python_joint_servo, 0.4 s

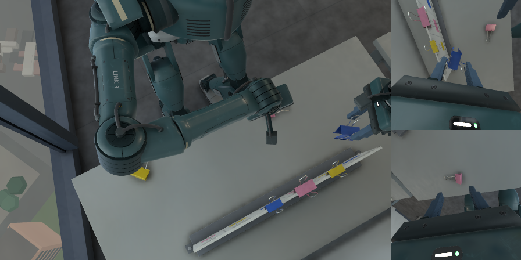R joints 108 22 -105 115 -76 56 97, 347 36 145, -3 34 -94, -15 -93 -33, 61. L joints 118 42 -109 94 -62 76 -72, 493 155 239, 6 -26 -96, -86 48 -18, 43. Torso joints 333. Base. Camera 495 -271 1003, -21 12 -97, 47 88 1
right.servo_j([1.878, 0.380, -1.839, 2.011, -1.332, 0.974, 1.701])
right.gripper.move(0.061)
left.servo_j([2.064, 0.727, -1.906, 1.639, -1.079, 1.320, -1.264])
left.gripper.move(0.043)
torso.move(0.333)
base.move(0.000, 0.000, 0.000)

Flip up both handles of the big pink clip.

right.servo_j([1.820, 0.102, -1.875, 1.842, -1.372, 1.147, 1.010])
right.gripper.move(0.058)
left.servo_j([2.065, 0.524, -2.057, 1.366, -1.163, 1.381, -0.895])
left.gripper.move(0.035)
